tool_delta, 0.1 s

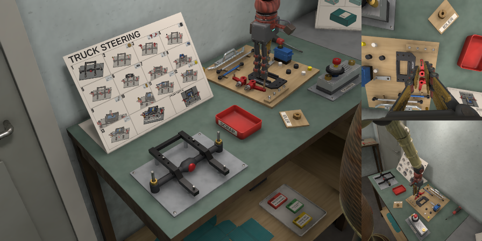R 226 655 1096, 1 100 -1, -62 0 -79, 16. Base. Camera 1621, -4 61 79, 100 7 0

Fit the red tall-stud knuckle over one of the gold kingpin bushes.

R499500528500500499500 B500500500
